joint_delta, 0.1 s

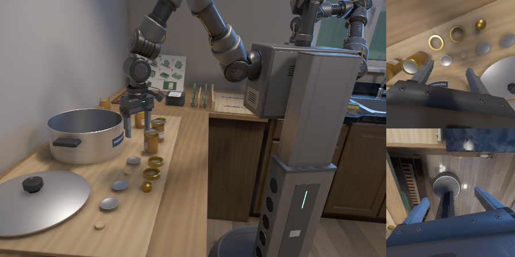R joints 139 28 -97 131 -71 43 -162, 354 -160 335, 0 0 -100, 0 -100 0, 110. L joints 22 146 -111 122 -10 20 112, -62 629 160, 0 -1 -100, -69 72 0, 78. Torso joints 747. Base. Camera -896 619 508, 91 -20 -37, -19 -98 7

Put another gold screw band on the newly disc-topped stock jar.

R498498498496499499497500 L499464373521599443443500 B500500500
